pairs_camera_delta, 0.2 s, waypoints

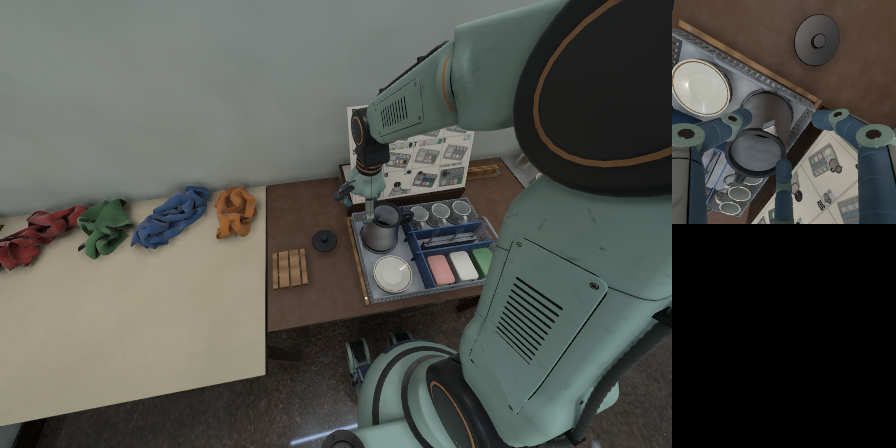R 74 -48 632, 0 53 85, -15 -84 53, 66, tips 0 -44 147, 34 20 147, -35 20 147. Base. Head -9 58. Camera 698, 0 -53 -85

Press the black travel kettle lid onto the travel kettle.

position x=-39 y=+4 z=+0 rotation rx=-0.1 ry=-0.3 rz=+0.2 grip=-20 thumb thumb_x=+0 thumb_y=+12 thumb_z=+0 index index_x=-8 index_y=-4 index_z=+0 middle middle_x=+9 middle_y=-5 middle_z=+0 | base forward=+0 left=+0 turn_left=+0.0
